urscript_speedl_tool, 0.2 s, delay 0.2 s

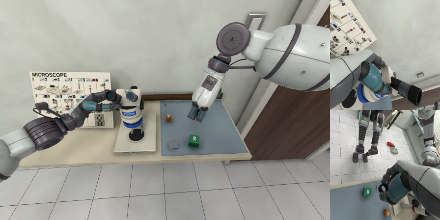R 137 370 389, 2 96 28, -64 23 -74, 26, tips 22 33 153, 34 80 154, 9 78 155. L -194 356 443, 98 0 21, 21 -13 -97, 75, tips 20 -19 156, 33 -110 157, 9 -118 154. Base. Head -3 43. Camera 1353, 0 68 74, 100 0 0

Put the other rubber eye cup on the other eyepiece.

speedl(in_tool([-0.126, 0.092, -0.166, 0.33, -0.24, -0.12]), a=5) # right
rq_move(231) # right
set_thumb([0.000, 0.000, 0.000]) # right
set_index([0.000, 0.000, 0.000]) # right
set_middle([0.000, 0.000, 0.000]) # right
speedl(in_tool([0.000, 0.000, 0.000, 0.00, 0.00, 0.00]), a=5) # left
rq_move(126) # left
set_thumb([0.000, 0.000, 0.000]) # left
set_index([0.000, 0.000, 0.000]) # left
set_middle([0.000, 0.000, 0.000]) # left
set_base([0.000, 0.000, 0.00])
set_head([0.00, 0.00])
